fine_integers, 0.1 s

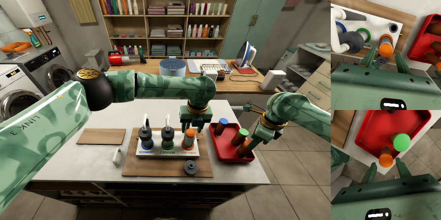R 399 -365 128, 0 0 -100, 76 -65 0, 54. L 435 -107 162, 0 0 -100, 0 -100 0, 56. Base. Head 0 45. Camera 125 0 589, 71 1 -71, 1 -100 0
39892,-36493,12816,28518,13100,-46,5364,43467,-10741,16169,-31413,71,-26,5586,0,0,0,71,7859

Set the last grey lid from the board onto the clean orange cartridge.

39326,-34324,16095,28149,13863,-41,5664,43204,-9534,20785,-31412,74,-10,5286,1,1,3,52,7864
